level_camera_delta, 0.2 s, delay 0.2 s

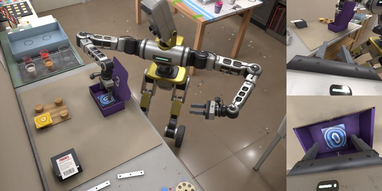R -233 1105 1075, -15 98 -9, -50 1 87, 104. L 270 1036 886, -95 20 26, 29 19 94, 44. Base. Camera 1196, 0 72 69, 100 0 0

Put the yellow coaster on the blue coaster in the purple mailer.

R440455467496501507500 B500500500
